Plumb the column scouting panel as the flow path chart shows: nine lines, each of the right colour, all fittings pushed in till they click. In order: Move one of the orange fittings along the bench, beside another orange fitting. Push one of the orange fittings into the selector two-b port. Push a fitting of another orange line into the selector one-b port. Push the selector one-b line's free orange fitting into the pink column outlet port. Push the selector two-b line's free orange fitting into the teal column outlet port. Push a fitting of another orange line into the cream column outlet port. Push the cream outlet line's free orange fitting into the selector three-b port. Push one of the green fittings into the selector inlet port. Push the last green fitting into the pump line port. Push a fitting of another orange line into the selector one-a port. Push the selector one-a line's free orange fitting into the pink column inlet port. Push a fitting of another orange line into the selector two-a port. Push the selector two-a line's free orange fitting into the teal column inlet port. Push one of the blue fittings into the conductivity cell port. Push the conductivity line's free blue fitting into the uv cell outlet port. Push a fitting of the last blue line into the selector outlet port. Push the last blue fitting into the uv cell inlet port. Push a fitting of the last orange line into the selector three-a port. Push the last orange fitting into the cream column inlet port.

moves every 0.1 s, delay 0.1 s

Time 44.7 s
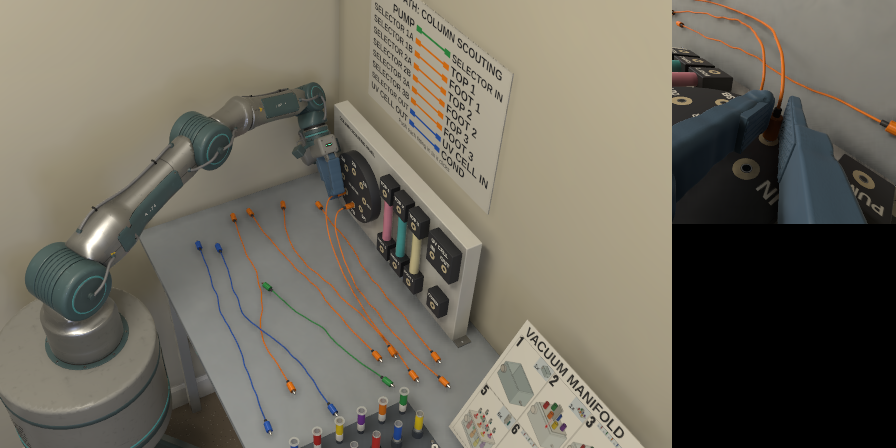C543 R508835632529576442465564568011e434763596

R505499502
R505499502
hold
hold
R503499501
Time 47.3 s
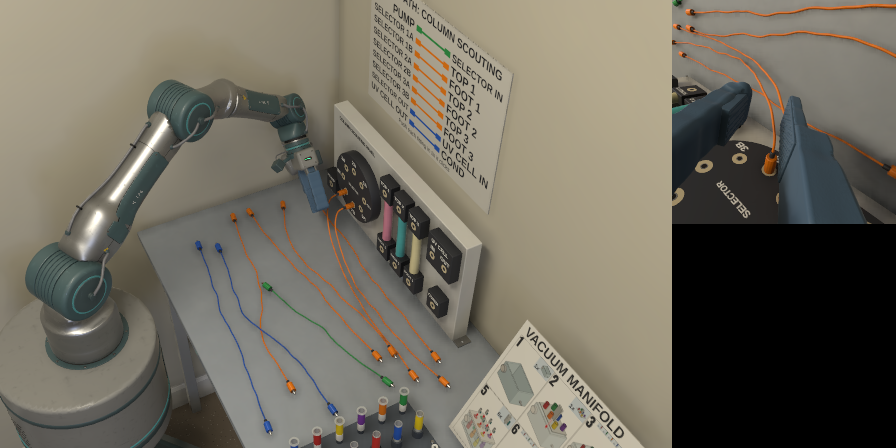C543 R496834614531580448476559577030e427732584

R499498455512513493500
R501498455512513493500
R503499455512513493500
R504500456512513494500
R507500457512513494500
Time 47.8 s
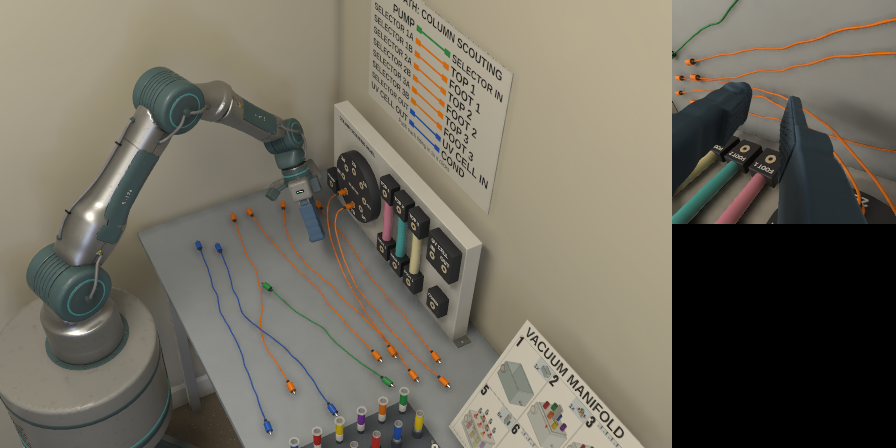C543 R497834592531586459501543590030e426718570

R510500457512514494500
R512501458512514494500
R515502459512513495500
R519503460512513495500
R521504462512514496500
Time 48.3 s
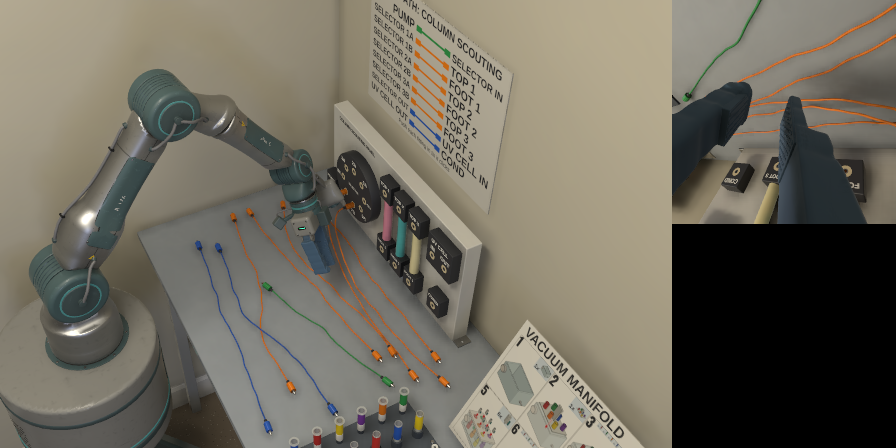C543 R504835570531591472528520594030e427710554

R523504464512514496500
R525504465512514496500
R526504466512514497500
R527505467512514497500
R528505467512514497500
